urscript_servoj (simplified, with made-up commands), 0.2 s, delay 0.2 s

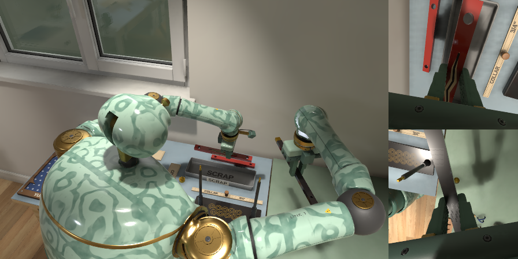R joints 116 48 -99 96 139 -114 37, 509 -265 314, -1 -1 -100, 74 -68 0, 17. L joints 97 6 -105 65 109 -88 18, 595 35 152, 19 7 -98, -92 -34 -20, 21. Torso joints 302. Base. Camera -201 -424 1032, 60 49 -64, 62 -78 -1
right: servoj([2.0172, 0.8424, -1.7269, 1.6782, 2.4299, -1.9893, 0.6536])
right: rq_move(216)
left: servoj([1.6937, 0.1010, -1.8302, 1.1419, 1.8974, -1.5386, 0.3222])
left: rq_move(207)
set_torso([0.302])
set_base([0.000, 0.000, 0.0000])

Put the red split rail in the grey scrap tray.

right: servoj([2.0180, 0.8427, -1.7269, 1.6789, 2.4305, -1.9897, 0.6543])
right: rq_move(255)
left: servoj([1.5831, 0.0660, -1.8455, 1.0498, 1.7941, -1.4496, 0.2683])
left: rq_move(255)
set_base([0.000, 0.000, -0.0002])
